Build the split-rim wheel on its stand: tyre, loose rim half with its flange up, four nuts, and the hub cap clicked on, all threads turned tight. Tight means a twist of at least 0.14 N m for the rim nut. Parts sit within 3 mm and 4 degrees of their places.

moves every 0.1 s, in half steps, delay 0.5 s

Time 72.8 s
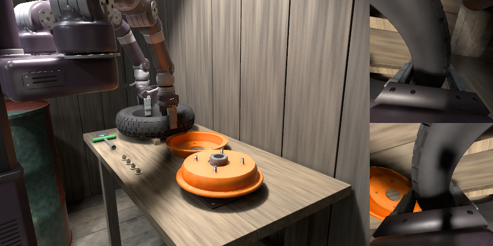C515 R480579531501600498453502588077e468474483 L447580592499600501453498588078e425471548

R503438489 L505436485
R505432482 L508430476
R511434468 L515432462
R518440454 L520440447
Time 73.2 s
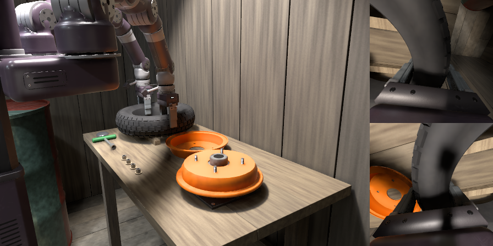C515 R480577531501600498453502588077e468471483 L447578592499600502453498588077e425469548

R524454440 L526452433
R529464428 L529464422
R532478417 L533470411
R535486411501496501500 L536480405496500498500
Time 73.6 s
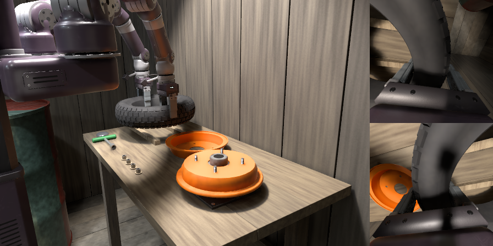C515 R481566528501600498453502588077e468461480 L448567589499600502453498588077e425458545

R537492407 L537486401494500497500
R536494408 L536490400
R536494408 L537490401
R537494407500496500500 L539490400493500498500
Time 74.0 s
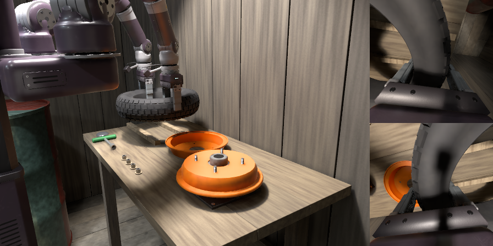C515 R486558516501600499453501588078e471448473 L453558577499600502452497588077e428447538

R537494407 L537490398
R536494408 L537490401494500497500
R536494408 L537492401
R534494407 L537492401
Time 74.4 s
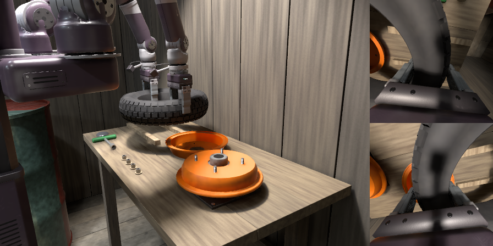C515 R496557495500600500452500588078e480439462 L462557555499600503451496587077e436440525

R534494407 L537492401494500497500
R534494407500496500500 L537490401
R533496408 L537492401
R531496409 L537492404
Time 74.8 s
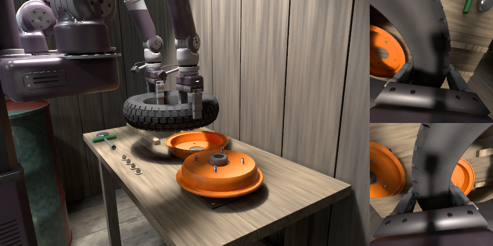C515 R505557475501600500451500587078e487436452 L470557536498600503450497587077e443438513

R533494411 L537492404
R533494411501498501500 L537492404
R531494409 L537492404494502497500
R531494409503498503500 L536492403
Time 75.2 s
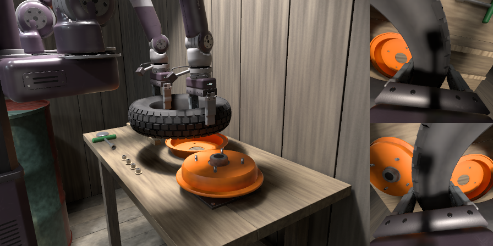C515 R512557458501600500451501587077e493434443 L477557518498600503449497586077e447438503

R533494408 L537492401495502494500
R531494409501498501500 L537492404495502494500
R530494411 L536492405
R530494411501498501500 L534492407493502495500
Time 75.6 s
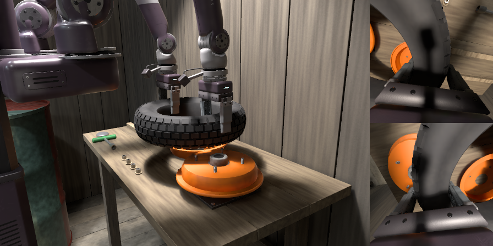C515 R521557438502600499450502587077e500434430 L485557498498600503449496586077e452439490

R525498421501498501500 L531496415
R520502433 L526500428
R514506453 L520504447
R507508472501498501500 L513504467
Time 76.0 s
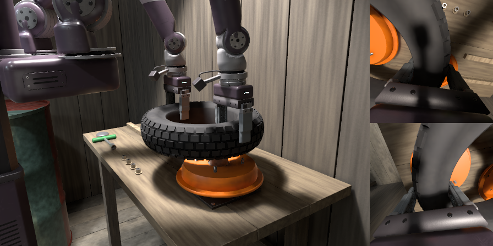C515 R531557416501600499449501586077e506435412 L494557476497600504448496585077e455443474

R498506489 L505502485
R493502498 L500500494493502495500
R491500502
hold
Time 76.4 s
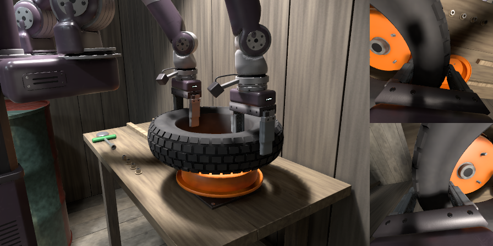C515 R538558400502600499449502586077e509438402 L501559459497600503447495585077e457449465

hold
L500492497
hold
hold
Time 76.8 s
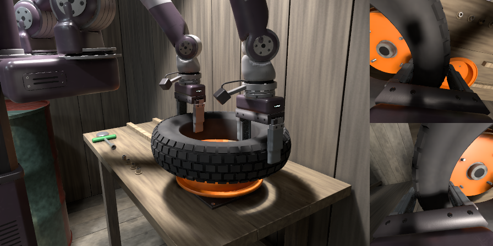C515 R539560397502600498449503586077e510440401 L502561456498600503447496585077e458451464

R493500504 L499498499
R490510504 L499506499
R490522504 L496518498
R490530504 L499526499
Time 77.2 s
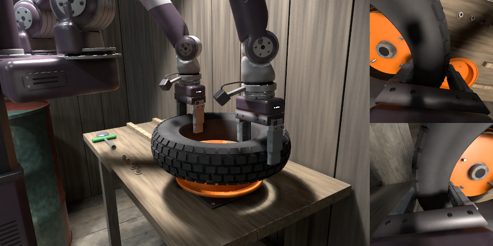C515 R539561397502600498449503586077e510440401 L502561456498600503447496585077e458451464

R490534504 L499532499
R491534502 L499530499
R490530504 L499526499
R491524502 L499522499
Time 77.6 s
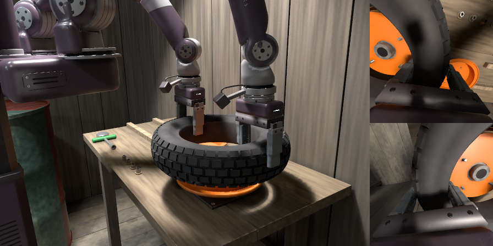C515 R539563397502600498449502586077e511441401 L502563456498600503447497585077e459452464

R491516502 L499512499
R491508502 L499504499
R493500504 L500498497
hold
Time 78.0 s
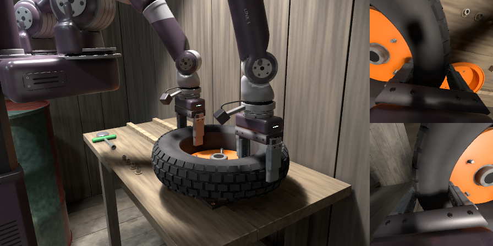C515 R539572397501600499449502586077e514450400 L502573456498600503447497585077e461460464

hold
hold
R491500502503498503517 L501500499497502497516
hold
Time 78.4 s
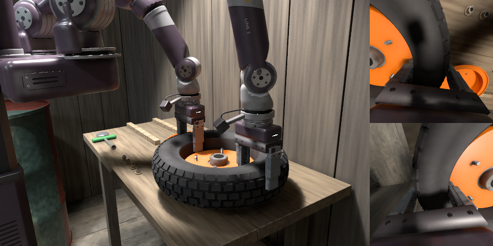C515 R539575397502600499449502586077e515452400 L502576456498600502447497585077e461463464

hold
hold
hold
R499488501 L496488501
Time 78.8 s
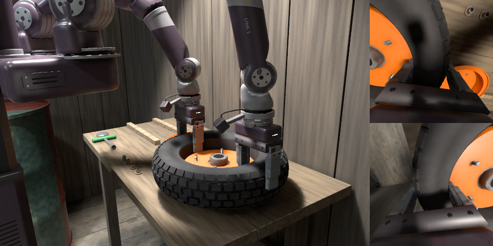C515 R539575397502600499449502586081e515452400 L502576456498600502447497585078e461463464

R499476501 L496474501
R497456503500498500500 L496452501
R495442507 L496438504500498500500
R493442528500494500500 L494438514500492500500
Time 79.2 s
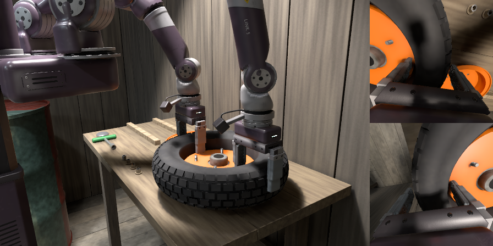C515 R538575397500600500448501586094e516453400 L502576456500600501448499585093e461463464

R493454555500486500493 L492450526500486500493
R492472586500478500500 L488470540500480500500
R489486610500474500484 L485486552500474500481
R486496621501472501500 L483496559500470500500
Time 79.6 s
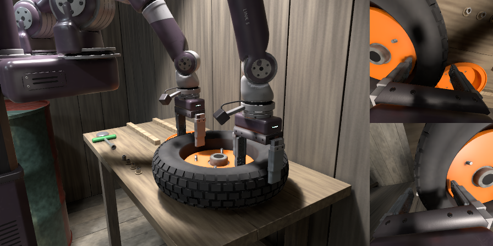C515 R538567398501600500448501585094e513445401 L502567456500600501448499585093e459456464

R483498627501470501483 L484496560500470500483
R483498627503468500500 L482498557500470500500
R483498627503468500482 L482498557500470500483
R483500624501470499500 L484498557500470500500
